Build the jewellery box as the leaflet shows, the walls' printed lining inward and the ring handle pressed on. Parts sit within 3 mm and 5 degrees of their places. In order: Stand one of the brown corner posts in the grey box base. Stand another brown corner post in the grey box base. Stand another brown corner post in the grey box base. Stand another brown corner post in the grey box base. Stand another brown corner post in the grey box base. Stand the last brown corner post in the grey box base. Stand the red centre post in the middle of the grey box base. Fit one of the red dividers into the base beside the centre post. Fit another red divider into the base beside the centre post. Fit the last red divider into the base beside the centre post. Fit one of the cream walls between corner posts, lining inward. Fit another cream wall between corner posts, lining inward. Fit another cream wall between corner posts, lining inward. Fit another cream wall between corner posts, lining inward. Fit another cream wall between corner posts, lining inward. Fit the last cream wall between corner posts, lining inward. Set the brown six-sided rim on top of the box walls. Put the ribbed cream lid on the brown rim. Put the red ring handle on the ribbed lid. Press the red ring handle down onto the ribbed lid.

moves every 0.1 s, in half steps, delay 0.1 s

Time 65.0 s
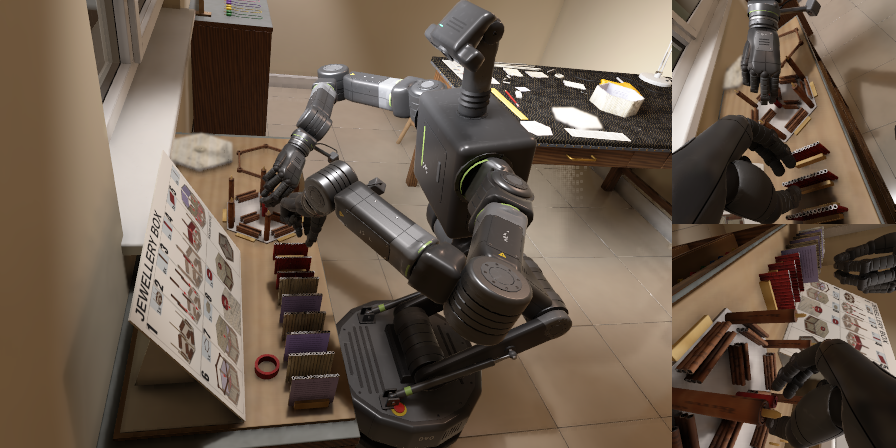C537 R480679497435575485516494402021t515529625i524565625m506565625r490541566l479539560e518644605 L505665445500600500537500407017t515469624i523436625m506437625r490460566l478460560e566621366

R502430567498510483500t500499500e537444547 L472550571500528500500m500499501
R502460598498516477500 L482556549500522500500r500500501
R502480613499518473500 L492546529500516500500
R503494619500520471500 L499526512
R500496620500520469500
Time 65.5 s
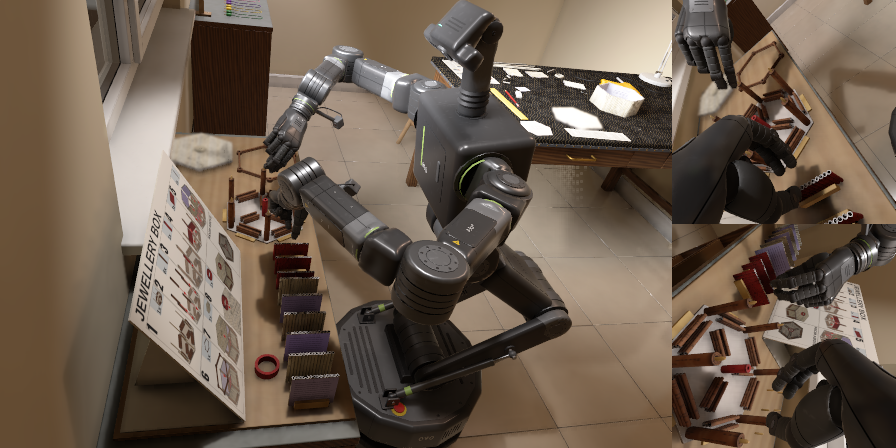C537 R481665514445583489506492401021t515529624i524565625m506565625r490541566l479539560e528632616 L499675460500600500518500402018t515469624i524437625m506436625r490460566l478460560e549625375

R500498622500520469500
R500496620500518469500
R500500622500520469500
R500502622500520469500
R500512620500520469500
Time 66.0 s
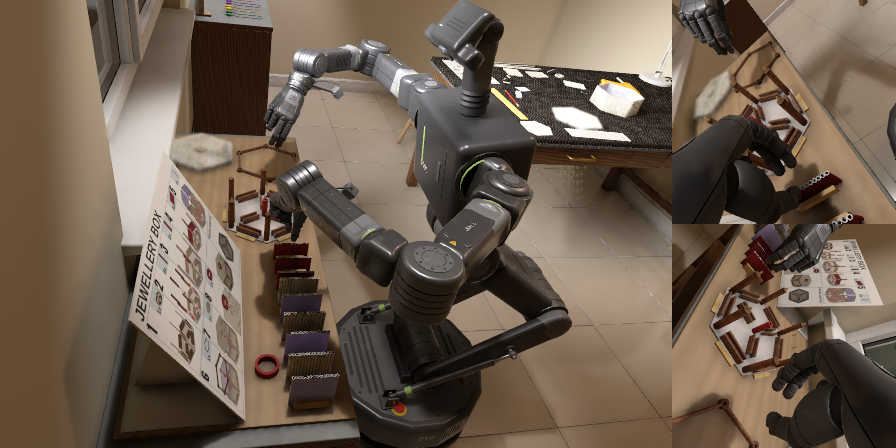C537 R481665544467594496488492401021t515529624i524565625m506565625r490541566l479539560e548630628 L499676460500600500517500401018t515469624i524437625m506436625r490460566l478460560e548625376

R499522616500520469500
R499538610502520469500
R499548601502518471500
R501546581501516475500
R501536556500512484500
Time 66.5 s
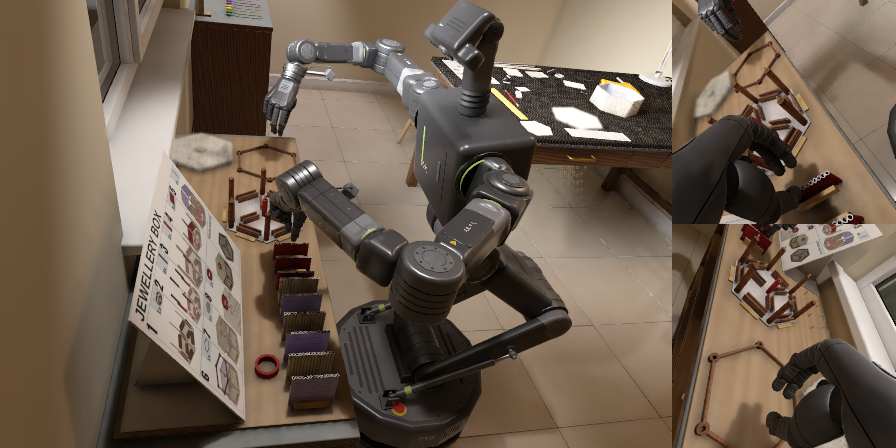C537 R482672573492600499470497405021t515529624i524565625m506565625r490541566l479539560e559629631 L499676460500600500517500401018t515469624i524437625m506436625r490460566l478460560e548625376

R502520530503506490500
hold
hold
hold
hold
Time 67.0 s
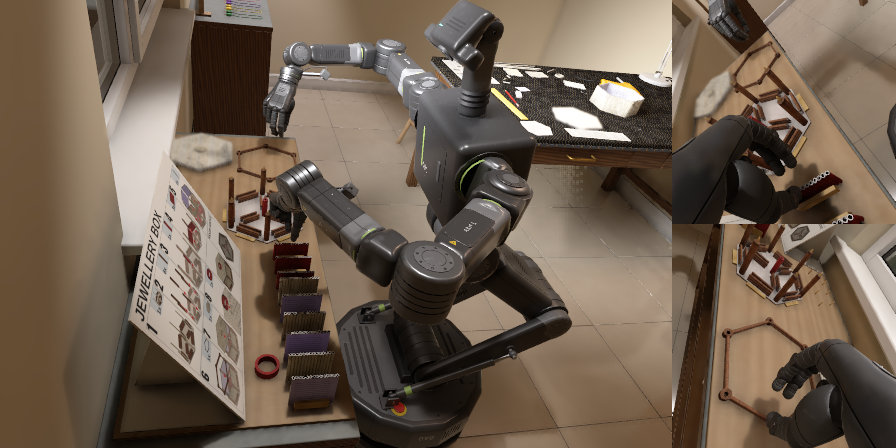C537 R482678581500600500465500406021t515529624i524565625m506565625r490541566l479539560e560629632 L499676460500600500517500401018t515469624i524437625m506436625r490460566l478460560e549625376

hold
R501496496 L503500497
hold
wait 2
L513512497t500499500m500502500
L524528496501500502500t500498499i499500500r500500499e513506491
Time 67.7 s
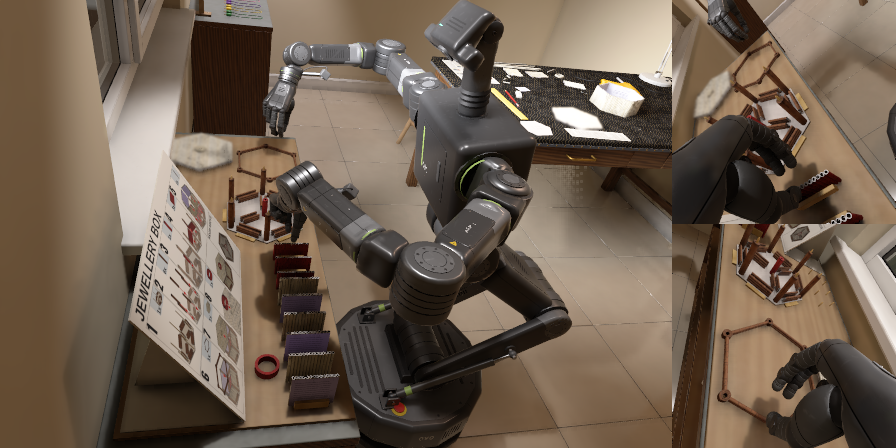C537 R482678580500600500465500406021t515529624i524565625m506565625r490541566l479539560e560629632 L499676460500600500517500401018t515469624i524437625m506436625r490460566l478460560e549625376

L528540497t500494499i499502500m500503499r500500497l501500498
L521540498t500496501i500504501m500504500r500500499l501501500
L511526499t500498501m500505500r500500501
Lt500498500i500505500
Lt500495500i500507500m500505500
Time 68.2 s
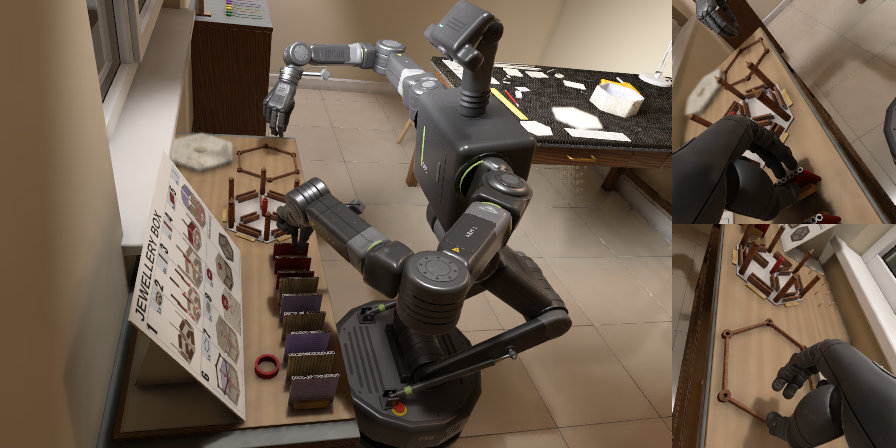C537 R482678580500600500465500406021t515529624i524565625m506565625r490541566l479539560e560629632 L503685460499600500517500401009t515465625i524440626m506442625r490460566l479461559e551628374

L502498499i500507500m500505500
Lt500498500i500506500m500505500
Lt500497499i499503499m500501499
Lt501492497i499503498m500502498r500500497l500500498
L502488499l500500497
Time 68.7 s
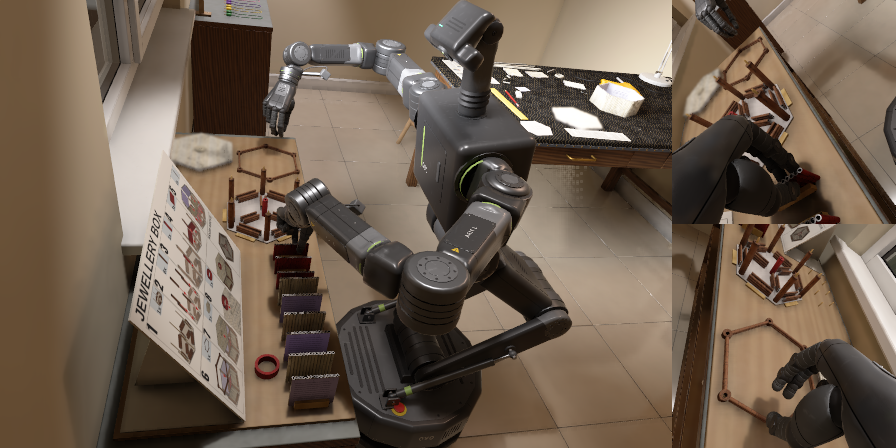C537 R482678580500600500465500406021t515529624i524565625m506565625r490541566l479539560e560629632 L503685460499600500517500401003t515464625i524446626m506446626r490460566l479461560e551628374

L502468499t501490497i499504498m500504498r500500497
L494440507500496500500t501492498i499505499r500500497l501500497
L485418519500490500500
L472404534500482500500r500500497l501499498e473446524
L461398543500476500500e463434537
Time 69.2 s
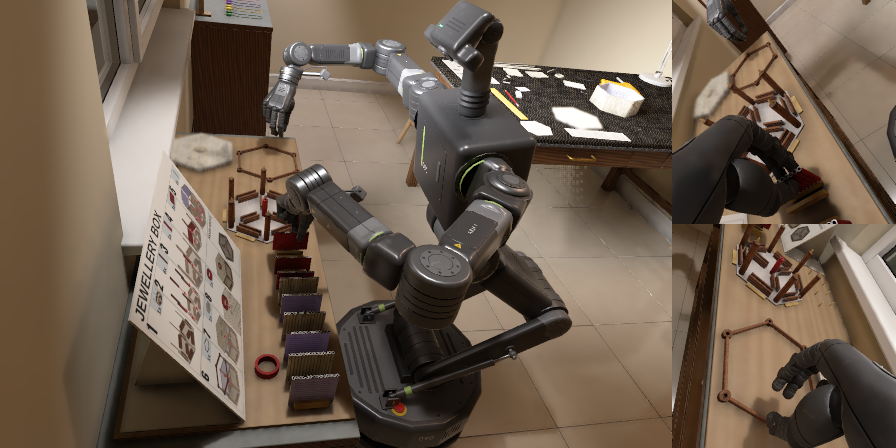C537 R482678580500600500465500406021t515529624i524565625m506565625r490541566l479539560e560629632 L502675461500600500520500402002t515462625i524445626m507445625r490460562l479461556e550624375

L451410557500472500500
L439432572500470500500r500499498l500499499
L430470580500468500500
L426514579500468500500
L437554570499468502500e445494570
